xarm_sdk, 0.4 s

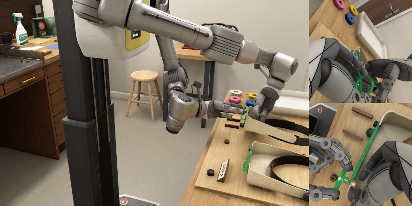R 541 50 955, -30 -81 -51, -10 55 -83, 8, tips 17 33 122, 18 69 124, 7 47 80, -11 43 71. L 503 63 982, 100 6 -4, 7 -92 38, 30, tips 14 -24 134, 27 -70 135, 7 -70 135, -11 -47 60. Base. Camera 571 -1009 1466, -33 85 -40, 93 36 0
right.set_servo_cartesian([540.8, 50.1, 954.7, -121.4, -14.1, 168.0])
right.set_gripper_position(69)
right.move_thumb(16.9, 33.4, 121.8)
right.move_index(18.2, 68.5, 123.7)
right.move_middle(7.1, 47.3, 79.8)
right.move_ring(-10.6, 43.2, 70.8)
left.set_servo_cartesian([502.8, 62.5, 982.4, 96.0, -67.3, 87.7])
left.set_gripper_position(242)
left.move_thumb(14.2, -23.9, 133.9)
left.move_index(26.5, -69.8, 135.0)
left.move_middle(7.2, -69.5, 135.5)
left.move_ring(-10.7, -46.6, 60.4)
base.move(0.0, 0.0, 0.0)

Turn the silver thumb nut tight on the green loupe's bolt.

right.set_servo_cartesian([525.1, 50.4, 973.1, -115.2, -16.1, 163.7])
right.move_thumb(16.8, 33.9, 121.8)
right.move_index(18.0, 67.9, 123.5)
right.move_middle(7.0, 47.5, 80.0)
right.move_ring(-10.6, 43.2, 70.9)
left.set_servo_cartesian([488.7, 64.5, 1001.1, 99.7, -62.0, 84.8])
left.set_gripper_position(122)
left.move_thumb(9.2, -50.8, 125.9)
left.move_index(23.3, -52.7, 128.9)
left.move_middle(7.7, -63.3, 133.0)
left.move_ring(-10.7, -46.6, 60.5)
